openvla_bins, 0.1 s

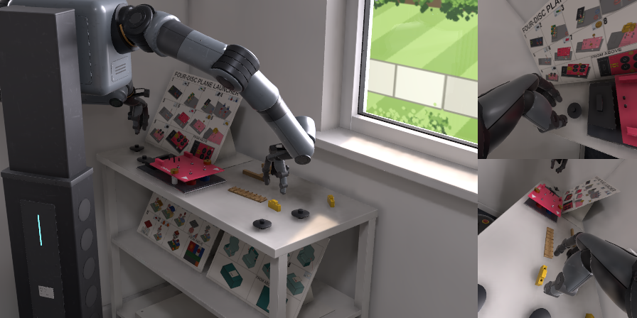R 111 75 2044, -2 94 34, -43 -32 84, 40, tips 17 7 124, 27 85 125, 6 44 75, -13 40 66. L -341 -106 2361, 0 94 34, -22 33 -92, 28, tips 17 -25 123, 26 -69 124, 6 -70 125, -13 -41 66. Base. Camera 849, 0 -94 -34

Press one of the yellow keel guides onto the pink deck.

128 129 128 128 128 128 108 128 128 128 128 128 128 128 128 128 128 128 128 128 128 128 128 128 128 75 128 128 128 128 128 128 128 128 128 128 128 128 128 128 128
